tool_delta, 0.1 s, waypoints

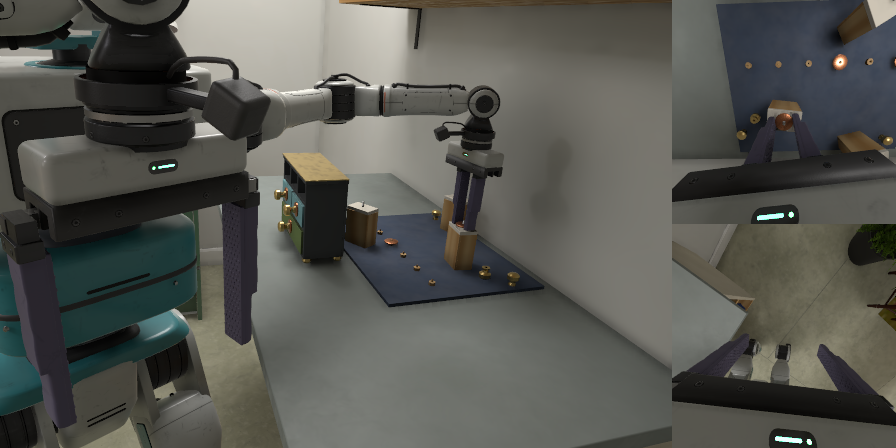R -116 237 319, 0 100 0, -70 0 -72, 128. L 304 385 1061, 0 100 0, -42 0 91, 32. Base. Camera 497, 2 36 93, 100 -6 0

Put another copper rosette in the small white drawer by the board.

R499500500 L500500500500499501511 B500500500
